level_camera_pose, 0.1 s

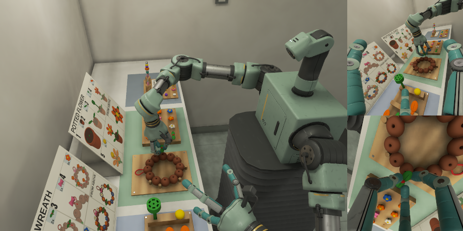R -65 794 756, 16 99 6, -98 16 -10, 19, tips 0 -13 147, 18 10 146, -16 9 145. L 73 577 402, -59 7 80, 77 -23 59, 142, tips 0 82 147, 71 -41 147, -71 -41 147. Base. Camera 871, -1 63 77, 100 1 0
R484698439516599506402516490019t500500500i500500500m500500500 L518644350441507580577477559142t500500500i500500500m500500500 B500500500

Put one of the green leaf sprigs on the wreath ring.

R484700438520596520403522492004t500506497i496495498m499497500
